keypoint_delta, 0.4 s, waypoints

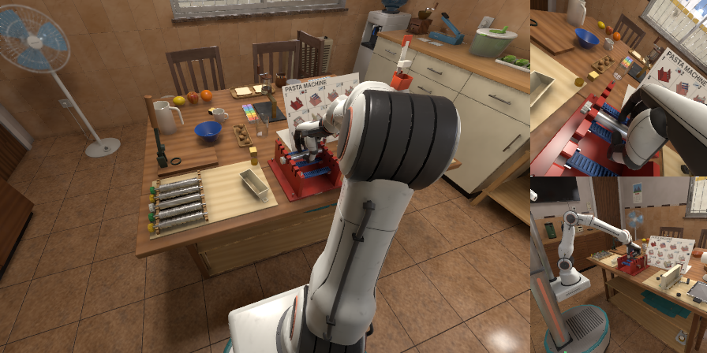R 154 579 678, -3 100 -1, -35 0 94, 13, tips 24 42 155, 24 91 157, 9 62 104, -14 58 92, -31 57 82. Base. Head -18 46. Camera 675, 0 72 70, 100 0 0

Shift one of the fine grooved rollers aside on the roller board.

R476461497502499497502500497t500500500i500500500m499500501r500499501l501499502 B500500500 E501500
